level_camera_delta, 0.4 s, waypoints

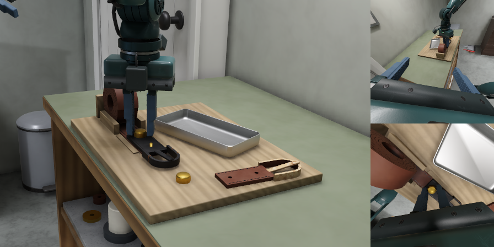R -66 288 742, 1 100 -1, 100 -1 -7, 23. L -323 113 1044, 79 33 -52, -61 38 -69, 110. Base. Camera 329, 1 35 94, 100 -4 0

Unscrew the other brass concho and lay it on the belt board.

R500500500500488500486 L500500500 B500500500
